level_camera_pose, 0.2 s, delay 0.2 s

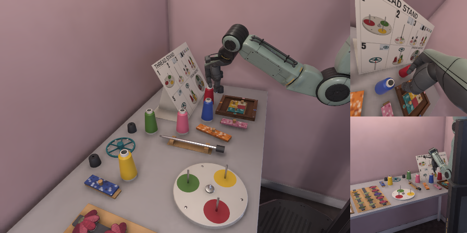R 159 387 828, 7 100 2, -29 0 96, 18, tips 19 30 149, 20 82 151, 8 52 89, -14 48 79. Base. Camera 1363, -2 55 84, 100 3 0
R540597457507600502471500596018t500500500i500500500m500500500r500500500 B500500500

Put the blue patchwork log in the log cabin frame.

R525591456501600500472500596018t500499500
